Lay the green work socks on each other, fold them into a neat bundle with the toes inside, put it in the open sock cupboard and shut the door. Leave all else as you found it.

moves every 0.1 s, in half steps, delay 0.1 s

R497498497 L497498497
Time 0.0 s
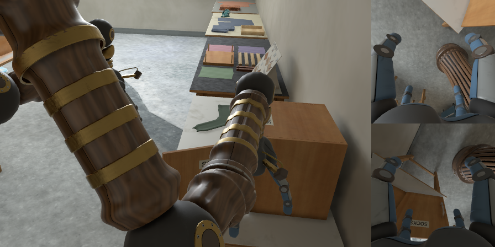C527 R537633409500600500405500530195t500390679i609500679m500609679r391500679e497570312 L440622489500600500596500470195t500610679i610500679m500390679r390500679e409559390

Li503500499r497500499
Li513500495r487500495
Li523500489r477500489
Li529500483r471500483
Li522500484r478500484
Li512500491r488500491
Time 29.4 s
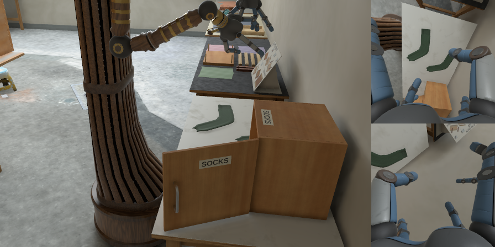C527 R576590642572554543558419504110t500435679i644500660m500565679r357500660e430594621 L584588700500600500564500576110t500565679i646500658m500435679r354500658e544525796

R512492468490512499500e521502516
R514490467490512499500e522502514
R515490468490512499500e525502511
R518488473492510500500e532500509
R523486483493508502500e540500506
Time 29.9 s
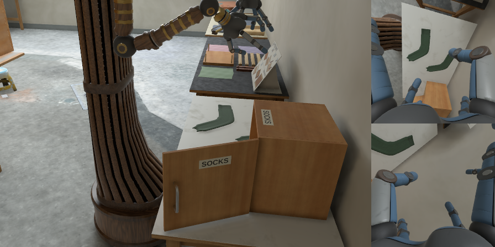C527 R581588633577557529558419506110t500435679i644500660m500565679r357500660e435595624 L584589700500600500564500576110t500565679i646500658m500435679r354500658e544525796

R530486497496504504500e554500500
R536486516500498508500e570498490
R542486532503492511500
R539488543506488514500
R534490546506486514500e583490472
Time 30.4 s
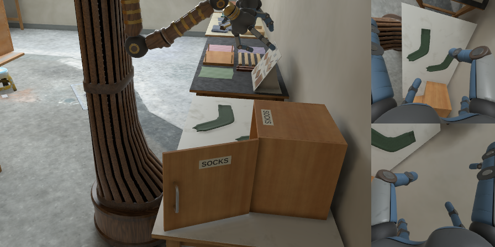C527 R590586635573562529563423507110t500435679i644500660m500565679r357500660e448594623 L584588700500600500564500576110t500565679i646500658m500435679r354500658e544525796

R527490545505486515500e580486467
R522492541504484517500e583482461
R518492537502484518500e580478461
R513492530502486518500e574476462
R511488523501486517500e573474460
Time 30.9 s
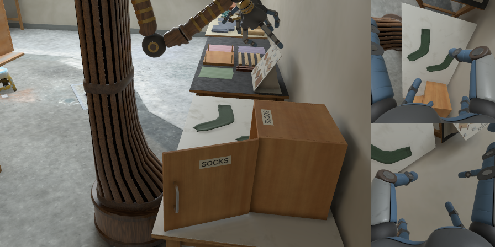C527 R598584647558571540573432513110t500435679i644500660m500565679r357500660e468591615 L584589700500600500564500576110t500565679i646500658m500435679r354500658e544525796

R508486518498486517500e568472459
R505482512497488516500e567468458
R503478508495490514500e561466455
R500476503495492512500e558464453
R499470499494492510500e555462453 L496498499
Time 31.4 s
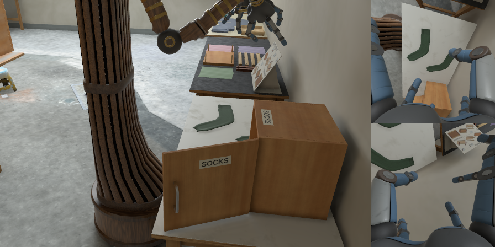C527 R600581653542579544580445522110t500435679i644500660m500565679r357500660e485583604 L584589700500600500564500576110t500565679i646500658m500435679r354500658e544525796

R498468496495492509500e552460453
R495468493495494509500e548458452
R492468491495494509500e544458451
R491466489493494507500e541456451
R489468488492496506500e537456450
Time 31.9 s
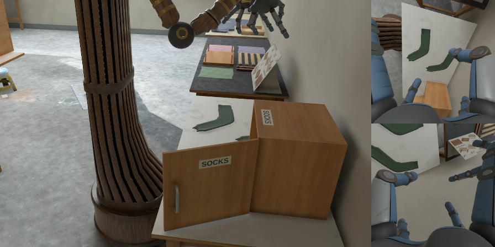C527 R599573652532585541583454530110t500435679i644500660m500565679r357500660e497573591 L584589700500600500564500576110t500565679i646500658m500435679r354500658e543525796

R486470485492498506500e533456451
R485474484492498506500e530454451
R482478484492498506500e527454452
R481482483492498506500e523454453
R481486483492498506500e521454455
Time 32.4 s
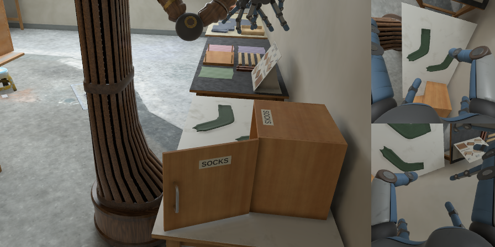C527 R596566648527590535585461536110t500435679i644500660m500565679r357500660e504562577 L584589700500600500564500576110t500565679i646500658m500435679r354500658e543525796

R481490483491498508500e520452456
R478494483491500508500e517454459
R478498483491502508500e513456461
R478502486491502508500e512456462
R478506486492502506500e509456463
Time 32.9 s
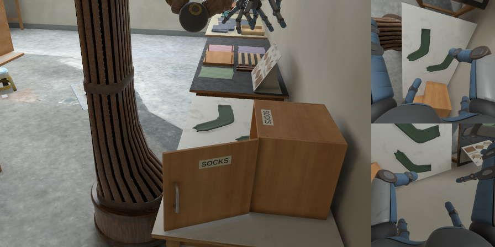C527 R591565643521594526587470538110t500435679i644500660m500565679r357500660e507551565 L584589700500600500564500576110t500565679i646500658m500435679r354500658e543525796

R475510486492502506500e506458466
R475514486492502506500e505460467
R477516487493502507500e505460470
R475520486493502507500e504462471
R475520486492504506500e503464473
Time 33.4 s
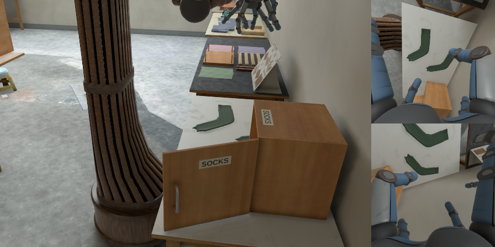C527 R585568639516597518590478538110t500435679i644500660m500565679r357500660e508540555 L584589700500600500564500576110t500565679i646500658m500435679r354500658e543525796

R475522486492504506500e503468479
R474524485493504507500e500468479
R474524485495504506500e499468477
R473522482493504505500e499470477
R473524482495504506500e500470482
